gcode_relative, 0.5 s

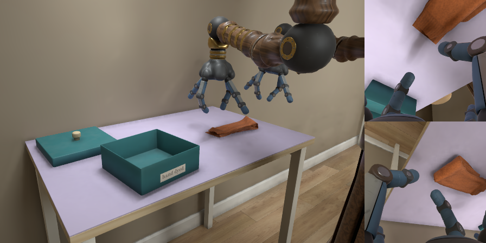R 529 -173 120, 4 23 -97, 14 96 23, 36, tips 0 -28 179, 146 0 158, 0 28 179, -146 0 157. L 488 147 121, -1 2 -100, 10 -99 -2, 66, tips 0 43 179, 146 0 157, 0 -42 179, -146 0 157. Base. Camera -275 766 374, 81 -50 -30, -52 -85 1

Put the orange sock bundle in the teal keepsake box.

T1 G91 G1 X6.7 Y-53.4 Z20.0 A-9.1 B1.3 C-0.2 S36.1
T2 G91 G1 X26.2 Y-88.8 Z-34.7 A0.0 B-0.1 C-0.7 S66.2
